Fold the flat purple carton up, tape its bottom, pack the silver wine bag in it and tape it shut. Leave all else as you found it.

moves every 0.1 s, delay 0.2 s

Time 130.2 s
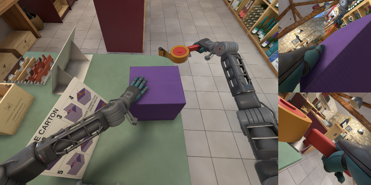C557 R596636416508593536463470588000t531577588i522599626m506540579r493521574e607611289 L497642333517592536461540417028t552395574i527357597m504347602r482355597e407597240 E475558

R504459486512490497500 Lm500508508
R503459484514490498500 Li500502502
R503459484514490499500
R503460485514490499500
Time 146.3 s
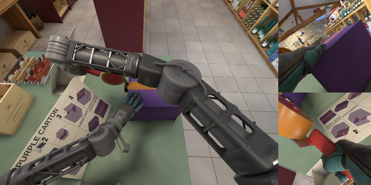C557 R432604362488536593481591463000t533577587i520598625m506540579r493520569e525568303 L490640310518590539460543419024t555396574i526362602m504352608r483361603e393599224 E475558

R501504500 Li500498498m499505504r500499500
R501509499500500497500 Li500498497m499504503r500499499
R502512499 Li500499498m499503502r500497496
R502512499 Li500500499m500503502r500497496
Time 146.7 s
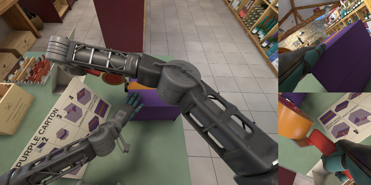C557 R433605362489536593481591462000t533577587i520598625m506540579r493520569e524568302 L490641310518590539460543419026t555396574i526359600m504350606r483359602e393599224 E475558

R502513500 Li500499500r500498498
R502513500499499497500 Li500500501m500505504r500499499
R502509499 Li501500500
R502504499 Li500502501m499505505
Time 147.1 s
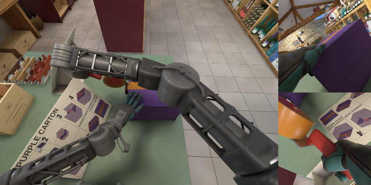C557 R433611362489536593481591463000t533577587i520598625m506540579r493520569e525572303 L490641310517591538460542418028t555396574i527357598m504348603r483355598e394599225 E475558

Lm499503504
Li500500499
Lm499504505
Li500499500
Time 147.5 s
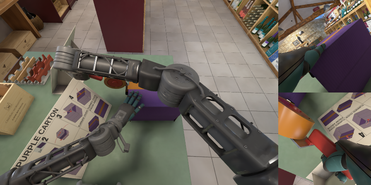C557 R433613362489536593482591463000t533577587i520598625m506540579r493520569e525572303 L490641310517591538460542418028t555396574i527358598m504348603r483355598e394599225 E475558

Lm499503504
L500504501
Lm499503503
L500504500i500499499
L500504500i500499499
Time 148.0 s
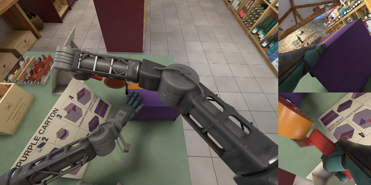C557 R433613362488536593482591463000t533577587i520598625m506540579r493520569e525572303 L490642310517591538460542418030t555396574i527356597m504347602r483355597e394599225 E475558

Lm500504505
hold
hold
R502497499499500500500
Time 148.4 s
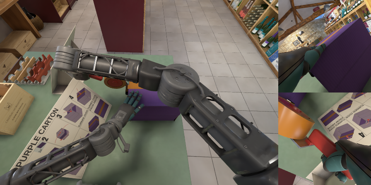C557 R433613362488536593482591463000t533577587i520598625m506540579r493520569e525572303 L490642310517591538461542418031t555396574i527355595m504346601r482354597e394600224 E475558

R504493499499500504500 L501504500m500504505
R506487498499500508500 Lr500502502
R507482496499500513500 L500505500i500501501m500504504
R508480495499500516500 Li500502502m500505505
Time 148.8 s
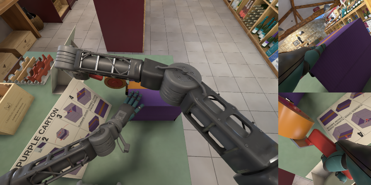C557 R434611362487535593476590463000t533577587i520598625m506540579r493521569e531572306 L490642310517591538461542418031t555396574i527355595m504345600r482354596e394600224 E475558

R509479495499500517500 Li500501501
R509479495499500517500 L500505500m500506507r500503503
R509480496499500517500e533504508 Li500502502m500506507
R511480497499500516500e532506506 Lm500507507r500503504
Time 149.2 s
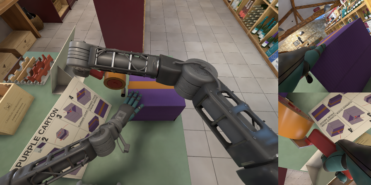C557 R437603360479531593456582462000t533577587i521598625m506540579r493521569e542574310 L490642310517591539461542418031t555396574i527355595m504345600r482354596e394600224 E475558

R514481498499500514500e532507504 L500506500i500503503m500506507
R516482498499500513500e532506503 L500506499i500503503m500507507r500503504
R518483499500500512500e532506502 Li500503503
R519485500500500511500e531506501
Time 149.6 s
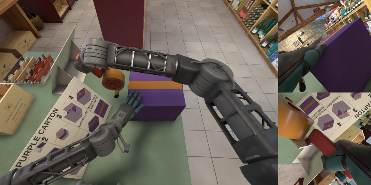C557 R441595359472526592437568462000t533577587i521598625m506540579r493521569e556577313 L490643310518590539461543419030t555396574i527356595m504346601r482354597e394601224 E475558

R520485500499500511500e530505500 Li500503504m500507508r500504504
R521488499499500512500e532507498 Li500504504m500507508
R521489499499500513500e531510496 Lr500504504
R520494500499500512500e530514494
